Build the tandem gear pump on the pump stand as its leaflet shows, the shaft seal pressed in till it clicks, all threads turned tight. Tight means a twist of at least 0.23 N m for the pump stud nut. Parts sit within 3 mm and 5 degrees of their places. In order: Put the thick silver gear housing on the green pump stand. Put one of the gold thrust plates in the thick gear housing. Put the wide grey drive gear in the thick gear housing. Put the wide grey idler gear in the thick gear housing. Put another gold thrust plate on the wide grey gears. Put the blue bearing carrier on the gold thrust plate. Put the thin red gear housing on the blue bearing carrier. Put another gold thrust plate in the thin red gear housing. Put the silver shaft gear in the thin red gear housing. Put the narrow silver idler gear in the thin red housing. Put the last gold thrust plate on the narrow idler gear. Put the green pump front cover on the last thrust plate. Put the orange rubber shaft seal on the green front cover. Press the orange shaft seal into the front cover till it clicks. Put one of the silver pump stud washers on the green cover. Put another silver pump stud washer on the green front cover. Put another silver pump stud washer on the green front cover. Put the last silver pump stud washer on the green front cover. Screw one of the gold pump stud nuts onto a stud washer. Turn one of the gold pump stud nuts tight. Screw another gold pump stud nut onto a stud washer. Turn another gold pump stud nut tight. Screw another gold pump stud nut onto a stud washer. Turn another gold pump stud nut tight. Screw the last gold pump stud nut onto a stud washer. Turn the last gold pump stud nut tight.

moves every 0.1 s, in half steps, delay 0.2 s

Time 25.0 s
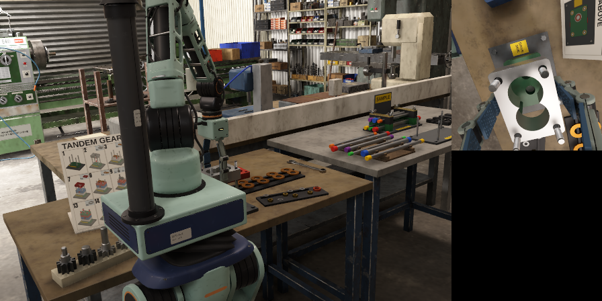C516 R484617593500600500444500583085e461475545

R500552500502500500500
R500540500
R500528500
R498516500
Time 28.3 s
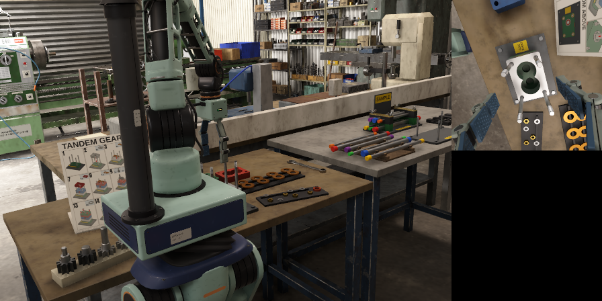C516 R484599593500600500444500583097e461470532

B493485500
B491482500
B489478500
B488475500
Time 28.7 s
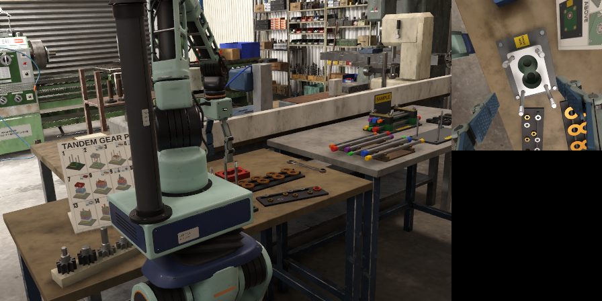C516 R489599593500600500444500583097e466470533

R502500500 B487473500
B486470500
B485468500
B484466500
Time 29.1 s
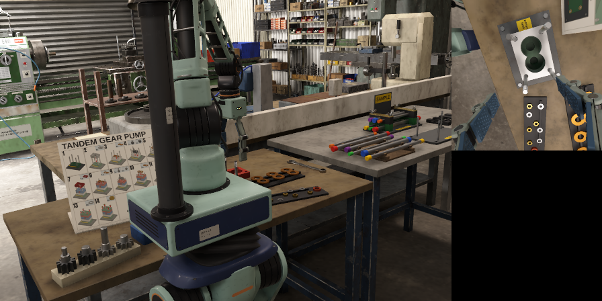C516 R501599595500600500444500583097e478470535

B483464500
B481462500
B481462500
B481461500
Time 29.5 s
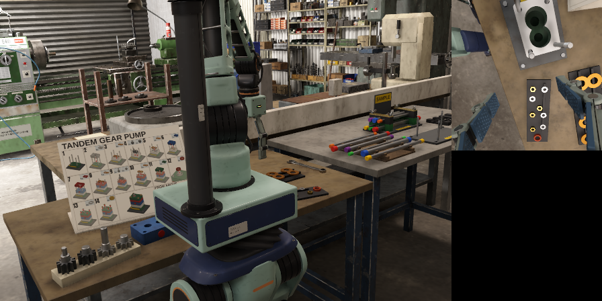C516 R517599598500600500444500583097e494470537

B482462500
B482462500
B482462500
B482463500
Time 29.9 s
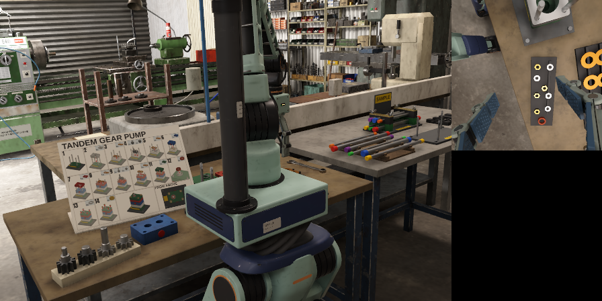C516 R535599601500600500444500583097e512470540

B483464500
B484466500
B485469500
B486471500
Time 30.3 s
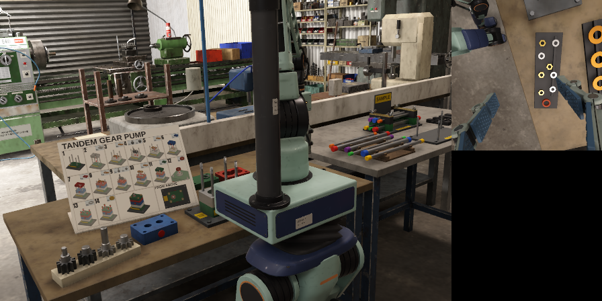C516 R553599603500600500444500583097e530470543

B487474500
B489477500
B490480500
B492483500
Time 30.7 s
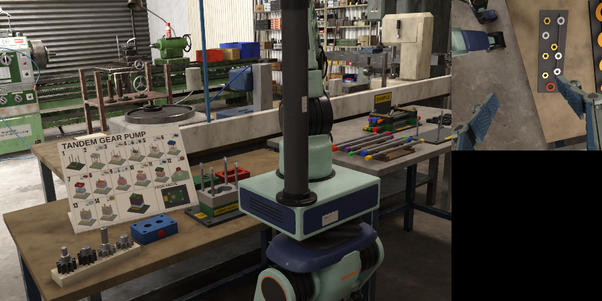C516 R568599606500600500444500583097e544470545

B494487500
B495490500
B497494500
hold
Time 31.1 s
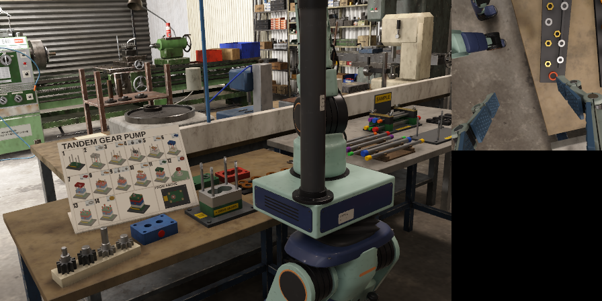C516 R576599607500600500444500583097e552470546

hold
hold
hold
R500498500500500500460
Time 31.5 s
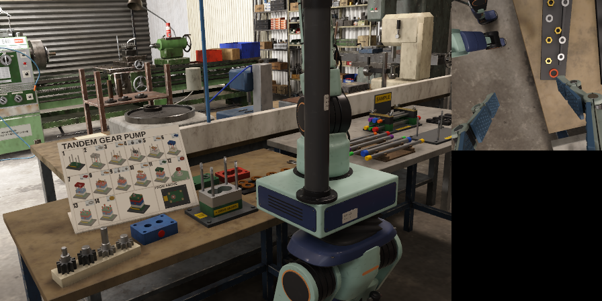C516 R577599607500600500444500583097e554470547

R500488500500500500460
R498474502500498500460
R489462506500492500465
R480458511500486500500
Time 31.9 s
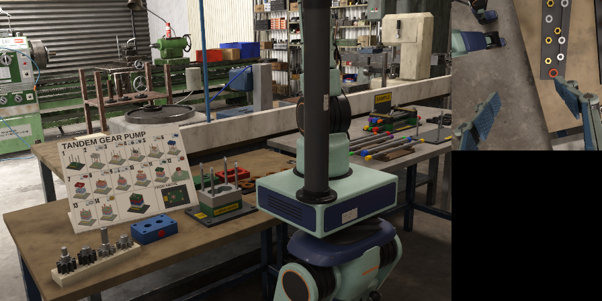C516 R577598607500600500444500583085e554470546

R478472512500486500500
R482490511500488500500
R482500511500488500500
R478502512500486500500
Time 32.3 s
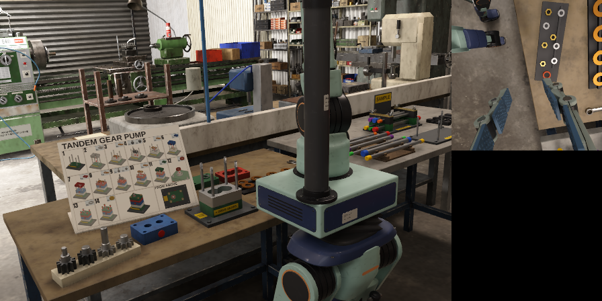C516 R573591609500600501437500577056e554468541

R462504522500476500500
R448506529500466500500
R437512536498460500500
R432516541500456502500
